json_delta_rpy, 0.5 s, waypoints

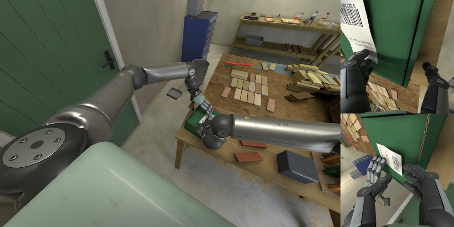R 531 53 135, 71 22 -66, -70 13 -71, 31, tips 0 -22 145, 23 21 147, 0 27 147, -23 21 147. L 667 114 81, 9 -41 -91, 16 91 -39, 118, tips 0 69 145, 23 -68 146, 0 -67 147, -23 -67 147. Base. Camera 121 40 672, 55 32 -77, 50 -86 0

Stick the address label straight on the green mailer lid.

{"right": {"position": {"x": -5.9, "y": 1.6, "z": 0.9}, "rotation": {"roll": -0.1, "pitch": 0.0, "yaw": -0.1}, "grip": 0.21, "thumb": {"thumb_x": 0.0, "thumb_y": -0.6, "thumb_z": -0.1}, "index": {"index_x": 0.0, "index_y": -0.5, "index_z": 0.1}, "middle": {"middle_x": 0.0, "middle_y": -5.4, "middle_z": 0.5}, "ring": {"ring_x": 0.0, "ring_y": 0.4, "ring_z": 0.0}}, "left": {"position": {"x": -0.1, "y": 1.0, "z": -4.9}, "rotation": {"roll": 1.2, "pitch": -0.2, "yaw": 0.2}, "grip": 0.92, "thumb": {"thumb_x": 0.0, "thumb_y": 0.1, "thumb_z": -0.5}, "index": {"index_x": 0.0, "index_y": 10.0, "index_z": 3.0}, "middle": {"middle_x": 0.0, "middle_y": 1.4, "middle_z": 0.1}, "ring": {"ring_x": 0.0, "ring_y": 0.7, "ring_z": -0.3}}, "base": {"forward": 0.0, "left": -0.1, "turn_left": 0.0}}
